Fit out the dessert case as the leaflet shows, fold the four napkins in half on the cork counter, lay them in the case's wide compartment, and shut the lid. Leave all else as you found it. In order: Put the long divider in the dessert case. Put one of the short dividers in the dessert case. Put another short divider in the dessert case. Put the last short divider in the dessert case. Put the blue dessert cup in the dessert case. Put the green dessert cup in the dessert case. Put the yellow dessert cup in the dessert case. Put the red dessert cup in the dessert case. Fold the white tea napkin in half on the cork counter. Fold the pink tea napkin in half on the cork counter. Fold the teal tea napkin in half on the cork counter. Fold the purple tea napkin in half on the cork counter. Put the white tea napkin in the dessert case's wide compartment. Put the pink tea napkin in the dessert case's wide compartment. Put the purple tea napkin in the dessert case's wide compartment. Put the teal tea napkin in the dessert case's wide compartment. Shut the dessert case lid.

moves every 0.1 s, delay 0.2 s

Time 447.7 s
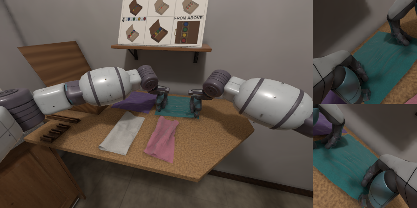C532 R552603393501600499499501600022t521536653i530578654m506579654e633560284 L505603405499600501457501410020t522460652i529418654m506420654e393553325 E510532

Rt500507499m500498500 Li500505499
Lt500499500i500504500m500501500
Ri500499500m500498500 Lm500501500
Rt500503500i500498500 Lt500498500m500501500
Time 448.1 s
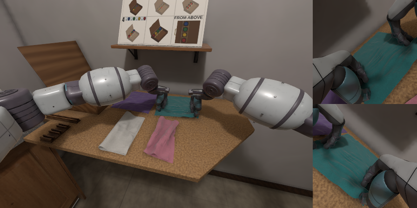C532 R553603393501600499499501600016t522541652i530576654m506578654e633560284 L505603405499600502457501410018t522460652i529422653m506421654e392553325 E510532

Rt500501500i500499500 Lt500499500
Rm500499500 Lt499505501i500497501m500499501
Rt500499500m500499500 Li500496501
L500500500t499506501i501494501m500498501
R500501500t500497500i500501500m500501500 L500499500t500505501i501494501
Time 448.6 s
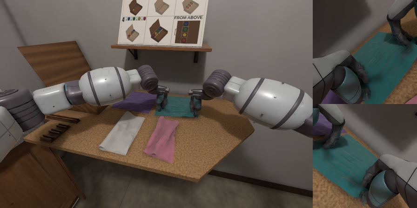C532 R552603393501600500499500600011t522544652i530575654m506576654e633560284 L505603405499600501457501410017t522460652i529424654m506421654e393553325 E510532

Rt500496501i500502501m500502501 L500498500
R500502500t500495501i500503501m500503501 L500497500t500501501
Rt500500501i500500501m500498500 L500496500t500502500i500498500m500497500
Rt500503501i500497501m500495500 L500497500t500505500i499496500m500493500
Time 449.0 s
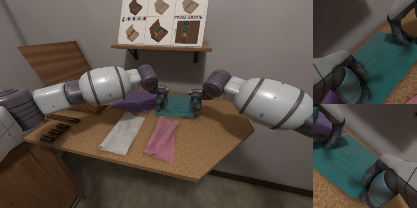C532 R552603393501600500499500600014t522541652i530575654m506576654e633560284 L505603405499600501457501410026t521465653i530418655m506420655e392553325 E510532

L500498499t500508500i499493500m500491500
Rt500505500i500495500m500495500 Lt500511500i500491500m500489500
Rt500506499i500493499m500495500 L500499499t500510500i500491500m500490500
Rt500506499i500492499m500495500 L500500498
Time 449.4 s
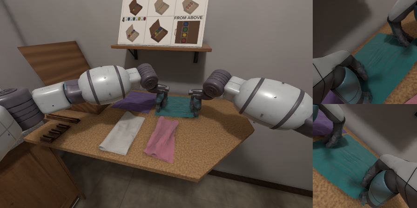C532 R552603393501600500499500600011t522542654i530574655m506572654e633560284 L505601404499600501457501410039t521471654i530412655m506412655e392553325 E510532

Rt500504500i500492499m500495500 L500500498
Rt500503500i500491499m500495500 L500500498
Rt500503500i500491499m500495500 L499500498
Rt500505500i500490498m500495500 L499500497
